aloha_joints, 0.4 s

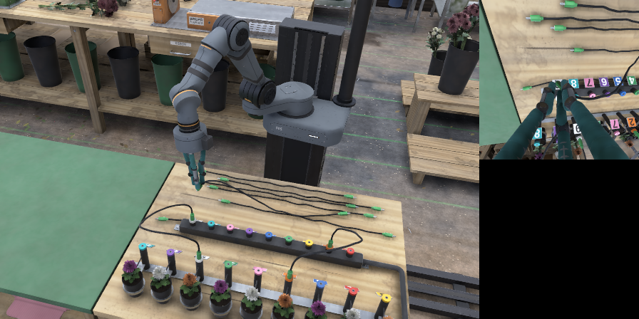R joints 45 -24 22 112 -1 51 -94, 507 -190 932, 9 13 -99, -77 64 2, 15. Torso joints 733. Base. Camera 1415 286 1861, -73 -27 -63, -36 93 2
[0.779, -0.412, 0.389, 1.962, -0.011, 0.898, -1.643, 0.12, 0.733, 0.000, 0.000, 0.000]

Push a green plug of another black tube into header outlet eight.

[0.830, -0.398, 0.436, 1.933, 0.283, 0.958, -1.732, 0.00, 0.733, 0.000, 0.000, 0.000]
